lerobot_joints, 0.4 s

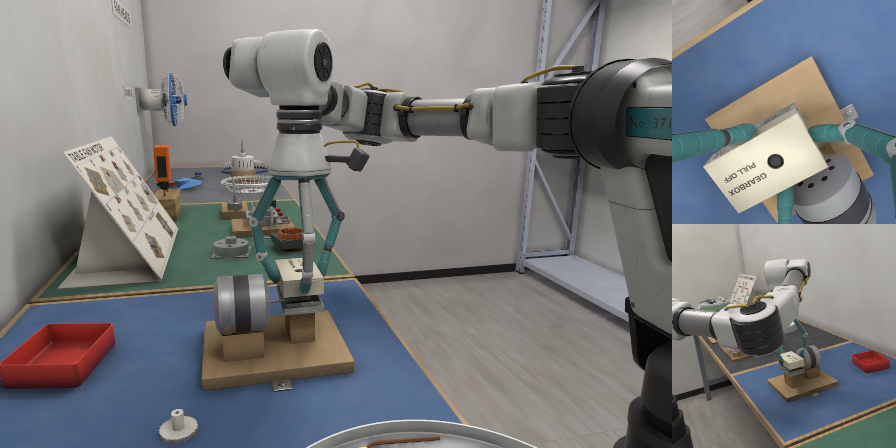R joints 92 58 -73 114 -88 102 -158, 457 -206 114, 0 0 -100, 82 57 0, 56, tips 0 -35 198, 27 16 199, -31 20 199. Torso joints 254. Camera 505 446 357, -14 -96 -24, -99 15 0
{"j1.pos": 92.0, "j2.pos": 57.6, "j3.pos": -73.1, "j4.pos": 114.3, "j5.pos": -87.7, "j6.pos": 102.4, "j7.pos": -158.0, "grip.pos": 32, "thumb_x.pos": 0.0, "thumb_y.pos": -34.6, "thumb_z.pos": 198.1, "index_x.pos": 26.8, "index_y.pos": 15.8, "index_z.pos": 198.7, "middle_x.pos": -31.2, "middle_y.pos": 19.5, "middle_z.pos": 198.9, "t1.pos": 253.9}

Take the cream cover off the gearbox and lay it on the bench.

{"j1.pos": 96.8, "j2.pos": 53.7, "j3.pos": -72.8, "j4.pos": 113.2, "j5.pos": -83.8, "j6.pos": 105.5, "j7.pos": -154.3, "grip.pos": 23, "thumb_x.pos": 0.0, "thumb_y.pos": -8.2, "thumb_z.pos": 191.1, "index_x.pos": -6.1, "index_y.pos": -3.2, "index_z.pos": 186.7, "middle_x.pos": 2.8, "middle_y.pos": -4.5, "middle_z.pos": 186.9, "t1.pos": 254.2}
